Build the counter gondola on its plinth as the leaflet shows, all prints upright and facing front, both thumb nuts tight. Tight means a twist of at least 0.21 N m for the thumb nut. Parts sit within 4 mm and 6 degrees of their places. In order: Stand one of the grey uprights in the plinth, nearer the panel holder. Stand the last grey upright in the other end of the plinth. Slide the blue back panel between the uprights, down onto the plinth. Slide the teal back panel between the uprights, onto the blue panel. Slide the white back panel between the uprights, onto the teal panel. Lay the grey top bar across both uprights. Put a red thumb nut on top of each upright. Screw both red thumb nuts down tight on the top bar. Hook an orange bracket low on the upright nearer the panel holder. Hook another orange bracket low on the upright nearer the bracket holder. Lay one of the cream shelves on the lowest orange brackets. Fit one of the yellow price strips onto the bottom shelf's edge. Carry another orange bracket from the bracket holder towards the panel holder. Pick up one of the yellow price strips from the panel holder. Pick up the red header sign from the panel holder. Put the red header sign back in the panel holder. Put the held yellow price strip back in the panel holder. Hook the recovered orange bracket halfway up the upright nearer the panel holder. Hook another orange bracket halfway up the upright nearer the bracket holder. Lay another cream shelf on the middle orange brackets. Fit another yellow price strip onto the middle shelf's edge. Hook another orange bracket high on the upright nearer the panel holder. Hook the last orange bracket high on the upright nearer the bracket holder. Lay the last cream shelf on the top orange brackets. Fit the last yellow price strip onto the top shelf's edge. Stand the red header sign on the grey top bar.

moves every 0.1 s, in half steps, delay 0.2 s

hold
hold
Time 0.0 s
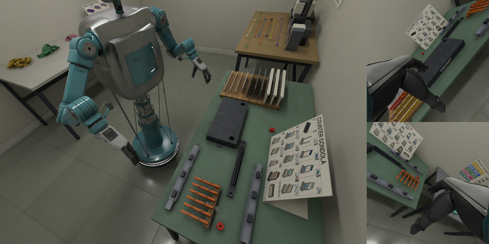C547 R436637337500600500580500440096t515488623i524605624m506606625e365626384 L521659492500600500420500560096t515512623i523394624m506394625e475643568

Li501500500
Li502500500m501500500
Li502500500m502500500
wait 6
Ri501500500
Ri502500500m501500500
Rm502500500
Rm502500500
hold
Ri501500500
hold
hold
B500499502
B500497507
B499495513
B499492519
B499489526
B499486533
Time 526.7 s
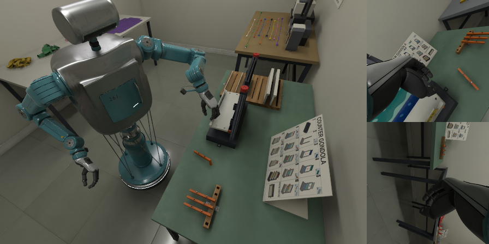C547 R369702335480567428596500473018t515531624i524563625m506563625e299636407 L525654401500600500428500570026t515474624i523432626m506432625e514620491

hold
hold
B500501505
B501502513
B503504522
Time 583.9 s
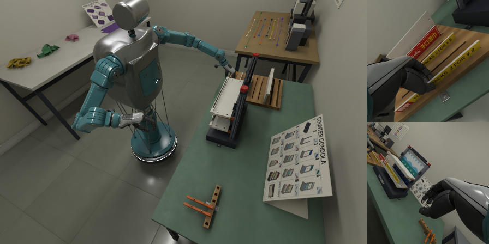C547 R454644374550587505586450508019t515530625i524564626m506564625e360655398 L588708555500600500409500542004t515463625i524442625m507445626e505635595

Lt500500499i500505500m500501499
Li500505500
Lt500498499m499503499
Lt500493498i499500499m499504498
Lt501488497i499501498m499506498
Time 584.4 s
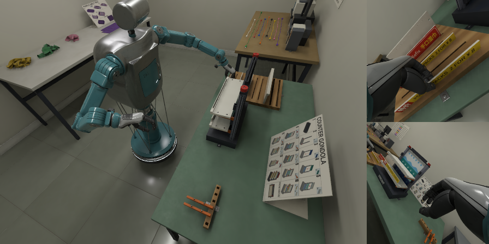C547 R454644374550587505586450508019t515530625i524564626m506564625e360655398 L588708555500600500409500542003t515464625i524447626m507446626e505635595

Lt501487496i499502498
Lt501489497i499503499
Li499504499m500507497
L500494500
L500482500
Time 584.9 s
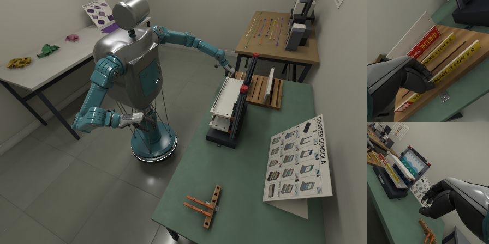C547 R454644374550587505586450508019t515530625i524564626m506564625e360655398 L588708555500600500409500543001t515462624i523446625m506446626e505635595

L500462500
L500440500
L495428492
L486426480504498501500e499464519
L475424465505498504500e501466513
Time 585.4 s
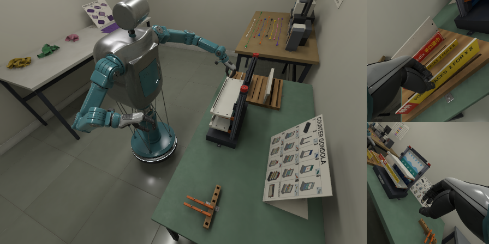C547 R454644374550587505586450508019t515530625i524564626m506564625e360655398 L587696554500600500409500542001t516462625i523445625m507447626e504631598

L465422450507498505500e504472506
L460422438507498505500
L461426429506496507500
L461432423506498507500
L460436419507498505500
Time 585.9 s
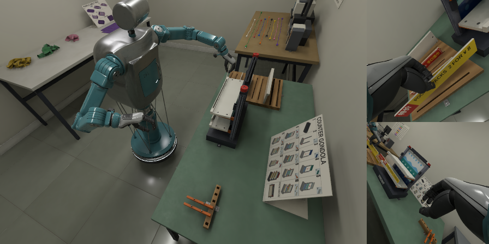C547 R454644374550587505586450508019t515530625i524564626m506564625e360655398 L578674539496600506408494539001t516462625i523445625m507447626e506624599

L461436417507498505500
L462438415506500507500
L463442413504500506500
L461444412505500504500e537484431
L461446410505498504500e536478424
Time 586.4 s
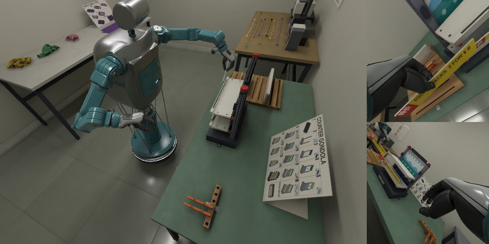C547 R454644374550587505586450508019t515530625i524564626m506564625e360655398 L569659518492599511408488538001t516462625i523445625m507447626e515623585

L462448408507498505500
L464450409506500507500t499490497m499505498
L465454407
L465456405503500503500
L464458403505500504500
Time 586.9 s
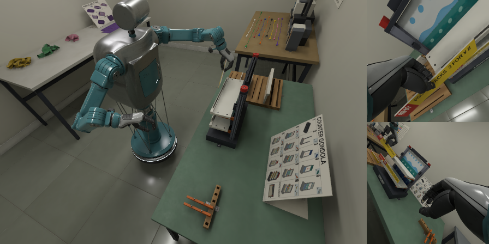C547 R454644374550587505586450508019t515530625i524564626m506564625e360655398 L559645494488598515409483537001t515462625i523445625m507447626e523617563

L467460402504502506500
L469464401502502505500
L472472406502500505500e484464402
L476480412502500505500e478462417
L484494423500502504500e478464434
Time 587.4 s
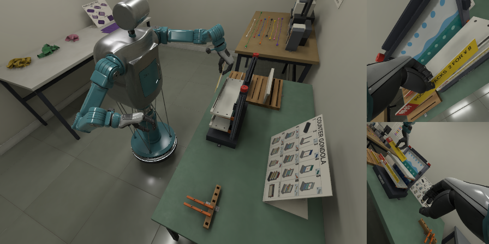C547 R454644374550587505586450508019t515530625i524564626m506564625e360655398 L551635468483597519410477537001t515462625i523445625m506447626e523609535

L496510437498504506500e480478445
L504526455499502508500
L508540473502500511500
L509542488504500512500
L507532494503500508500
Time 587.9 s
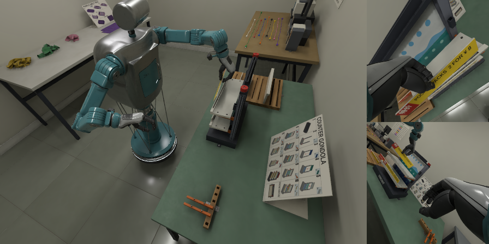C547 R454644374550587505586450508019t515530625i524564626m506564625e360656398 L549639453476595521412469537001t515462625i523445625m506447626e518605520

L503518497502500505500
hold
hold
hold
hold
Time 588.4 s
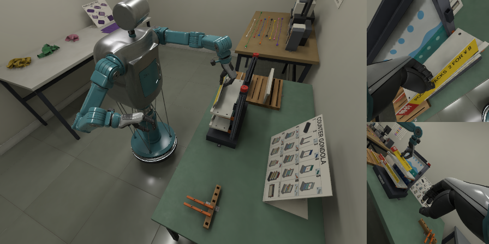C547 R454644374550587505586450508019t515530625i524564626m506564625e360656398 L550644453471593522414465537001t515462625i523445625m506447626e516606517

hold
L500500500499502497500
L500500500499504497500
L500502500499506497500
L498502499500508496500
L498502499500506496500
L500502500499504497500
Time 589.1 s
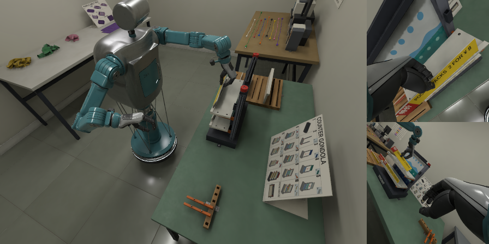C547 R454644374550587505586450508019t515530625i524564626m506564625e360656398 L550644453474594523415467540001t515462625i523445625m506447626e517607519

L502506501
L503510499
L505512498
L508510497
L508508497
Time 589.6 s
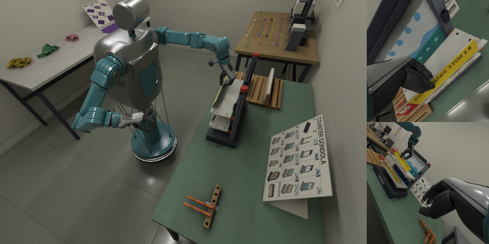C547 R454644374550587505586450508019t515530625i524564626m506564625e360656398 L551646452476594523415468542001t515462625i523445625m506447626e517608519

L508506497m500506497
L506504496
L505502498499500497500
L500500500495502490500
L492500503491502479500
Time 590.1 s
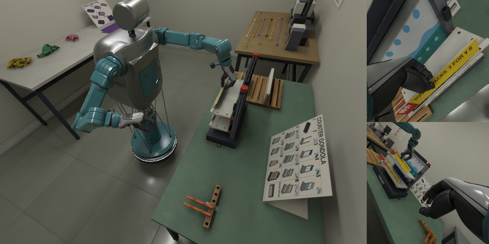C547 R454644374550587505586450508019t515530625i524564626m506564625e360656398 L553647451476594523415468542001t515462625i523446625m507447626e517608518

L487500506488502474500
L486500508488502476500
L487500506489502479500
L487504506489502479500
L487504506489502479500e509506531
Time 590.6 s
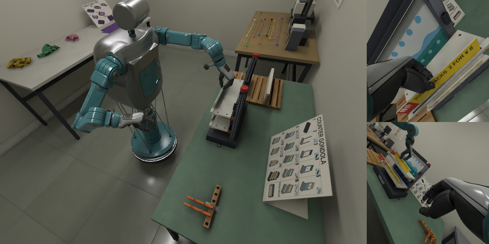C547 R454644374550587505586450508019t515530625i524564626m506564625e360656398 L551648452496599515412489546001t515462625i523446625m507447626e521613529

L488504504490502481500
L490506498
L493512495496500499500
L497512497495500502500
L499512502492500503500
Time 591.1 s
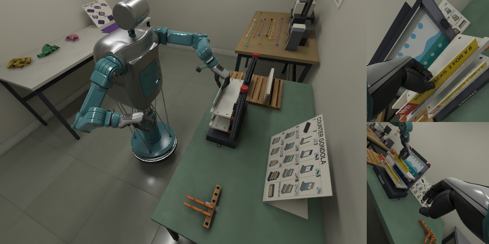C547 R454644374550587505586450508019t515530625i524564626m506564625e360655398 L549649452511599507412506547001t515462625i523446625m507447626e522615534

L500510504492500505500
L502510505492500503500
hold
hold
L500500500499500502500
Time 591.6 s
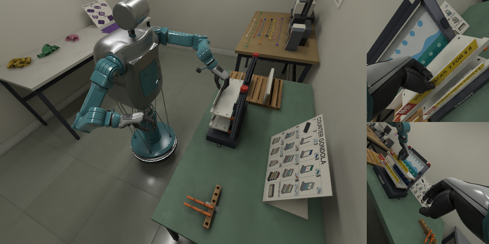C547 R454644374550587505586450508019t515530625i524564626m506564625e360655398 L548652453508600500412507547001t515462625i523446625m507447626e523618537

hold
hold
L500504500
L500506500
hold
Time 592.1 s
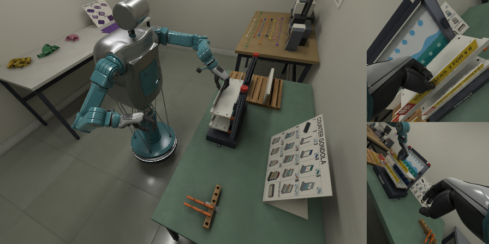C547 R454644374550587505586450508019t515530625i524564626m506564625e360655398 L548652453507600500412506547001t515462625i523446625m507447626e523618537

L500502500
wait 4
L500502500
hold
hold
Rt500501500i500499500m500499500 Lt500495498i500502499m499503498
Lt501500500i500501500m500501500
Lt500501500i500499500m500499500
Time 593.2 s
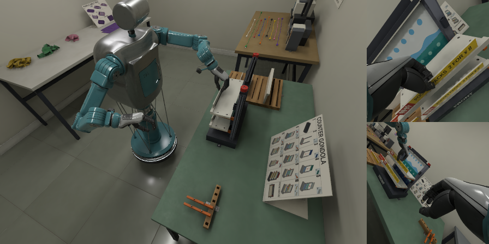C547 R454644374550587505586450508019t515530625i524564626m506564625e360655398 L548653453507600500412506547001t515462625i523446625m507447626e522619537

Lt500501500i500498500m500498500
Lt500502500i500497500m500497500
Lt500503500i500497500m500497500
Lt500507500i500492500m500491500
Lt500505499i500494500m500492499
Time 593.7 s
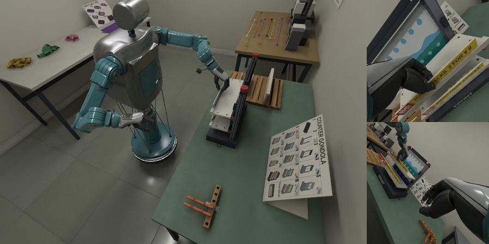C547 R454644374550587505586450508017t515531625i524563626m506563625e360655398 L548653453507600500412506547006t515464625i524443625m507444626e522619537

Lm499495499
Lt500501500
R497504497497500501500 L500494500
R490508492495498502500 L500484500
R477518483492494505500 L500466500
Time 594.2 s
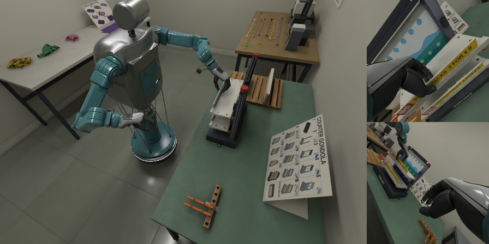C547 R454644374550587505586450508017t515531625i524563626m506563625e360655398 L548653453507600500412506547018t515470624i524437625m506436625e522619537

R462532471485492507500 L499448502
R449542459477490509500 L496440511500504500500
R441550454474486512500 L490442526499510502500
R437552452472486513500 L487442546501516503500
R436554450471486515500 L481442566501520503500
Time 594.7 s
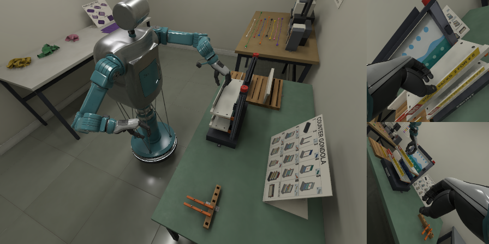C547 R442653364544590494588458523017t515531625i524563626m506563625e357656401 L547640455507600499414506550018t515470625i524437625m506436625e523613539

R434554449471486515500 L476446579500522504500e507478582
R434554449471486515500 L473460588502520505500
R436556450471486515500 L471470594503520503500
R436556450471486515500 L469478597503520503500
R437552452472486513500 L469482597502520505500
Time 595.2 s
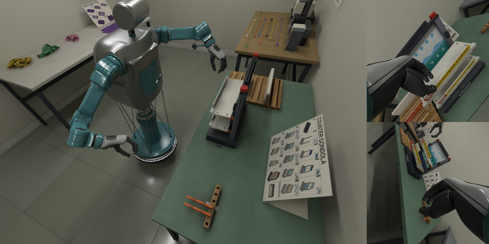C547 R427666351537590477587475541017t515531625i524563626m506563625e354655404 L541629474505600499423504564018t515470625i524437625m506436625e524609560

R442548456473488513500 L469486597502520505500
R450542462477490510500 L469486593502518505500
R461534468481490510500 L471486587500516504500
R471524476486494508500 L475486576501514503500
R482516487492496505500 L481488561503512503500
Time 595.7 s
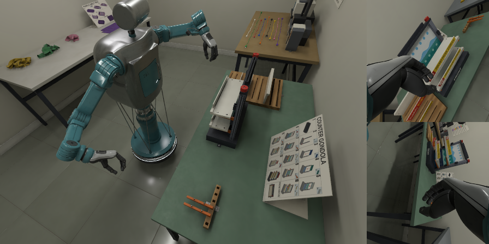C547 R412679339532586460583495555017t515531625i524563626m506563625e353654404 L533624499502600499435502576018t515470625i524437625m506436625e517609585

R490510492495498502500 L487492544501510503500
R497504497 L492496527501506503500
L496496516
hold
hold
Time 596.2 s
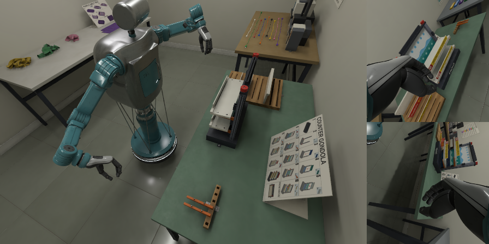C547 R408682336531584456582500558017t515531625i524563626m506563625e352654404 L528621512500600500442500582018t515470625i524437625m506436625e511608595

L501500498500502500500
hold
L500502500
hold
B502498503
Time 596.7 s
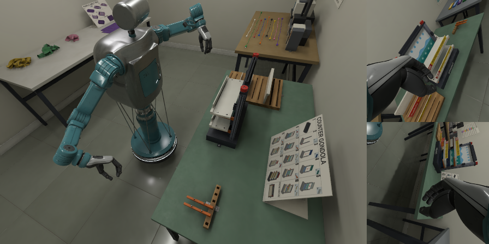C547 R408682336531584456582500558017t515531625i524563626m506563625e352654404 L528621512500600500443500582018t515470625i524437625m506436625e511608595

B506492513
L501500498 B511483528
B516474542
B521467553
B525463562
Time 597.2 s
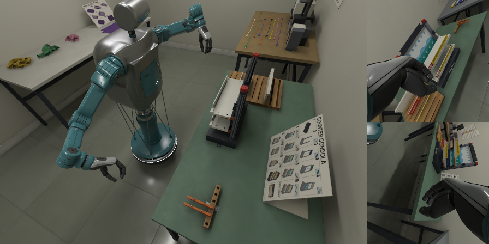C547 R419682330533584458578500562017t515531625i524563626m506563625e362654392 L529621514500600500438500578018t515470625i524437625m506436625e504608595

B528460568
B529458570
B529458570
B527460566
B524464560
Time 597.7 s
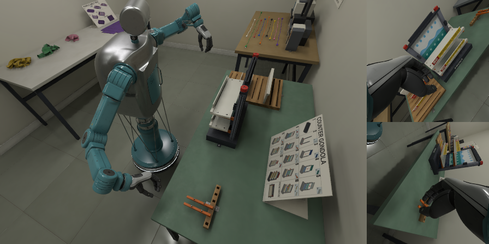C547 R469682313543584468560500580017t515531625i524563626m506563625e399654358 L529621518500600500420500560018t515470625i524437625m506436625e484608591

B520470551
B516477539
B510485526
B504493512
hold
